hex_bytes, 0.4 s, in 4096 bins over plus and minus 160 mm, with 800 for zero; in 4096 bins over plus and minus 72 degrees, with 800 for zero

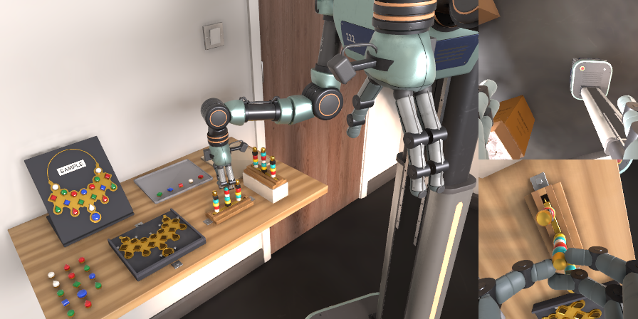R -96 646 984, 0 100 0, 35 0 -94, 0, tips 0 -11 130, 12 14 132, -12 -3 126. L 163 244 427, 0 100 0, -29 0 96, 126, tips 0 75 145, 12 -74 147, -12 -74 147. Base. Camera 739, -4 49 87, 100 8 0

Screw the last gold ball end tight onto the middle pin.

8087EF8007FE803930FFF800800800800800800800800800804802800800800800000800800800800800800800800800800800800
